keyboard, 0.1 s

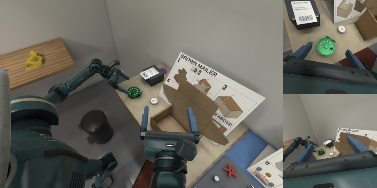R 60 321 194, 11 7 99, 99 -4 -10, 110. L -117 577 549, 69 72 -2, 1 -3 -100, 110. Base. Camera 1502, -4 77 63, 100 5 0

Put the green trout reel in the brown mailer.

L> d2 f4 w2 j1
